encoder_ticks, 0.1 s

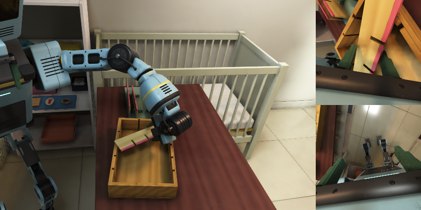R joints 152 5 -67 84 121 -115 93, 365 21 404, 0 0 -100, 0 -100 0, 110. L joints -35 142 20 61 -46 101 81, 462 497 78, -68 6 -73, 73 -8 -68, 50. Torso joints 354. Base. Camera 1026 -36 772, -58 57 -58, 66 75 7
3775,2100,1289,3002,3428,735,3107,110,1650,3667,2278,2744,1523,3203,2975,50,354,0,0,2048

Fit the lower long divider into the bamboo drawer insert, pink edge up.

3775,2100,1289,3003,3428,735,3107,110,1673,3661,2272,2760,1521,3210,2978,50,354,0,0,2048
